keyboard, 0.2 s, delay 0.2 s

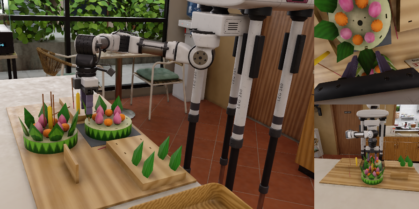R -223 405 1038, -1 100 -1, 50 -1 -87, 48. Base. Camera 517, 2 34 94, 100 -6 0

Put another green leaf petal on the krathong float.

> f5 x10
